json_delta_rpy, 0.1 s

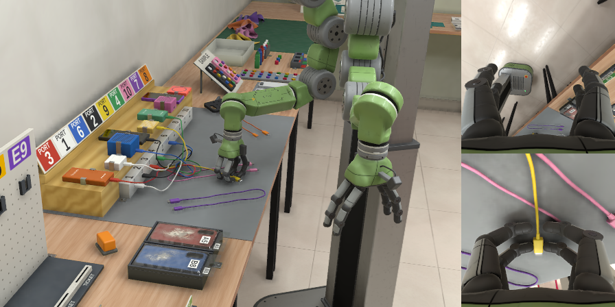R 310 -163 -3, 0 0 -100, -81 -58 0, 14, tips 18 -15 131, 18 15 131, -18 15 131, -18 -15 131. L 249 578 255, 0 0 -100, 100 10 0, 126, tips 18 74 147, 18 -74 147, -18 -74 147, -18 74 147. Base. Camera 847 1561 893, -27 -87 -41, -96 28 3

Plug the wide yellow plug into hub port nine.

{"right": {"grip": 0.06, "thumb": {"thumb_x": 0.0, "thumb_y": 1.3, "thumb_z": 0.0}, "index": {"index_x": 0.0, "index_y": -1.5, "index_z": 0.0}, "middle": {"middle_x": 0.0, "middle_y": 5.1, "middle_z": 0.2}, "ring": {"ring_x": 0.0, "ring_y": -5.1, "ring_z": 0.2}}}
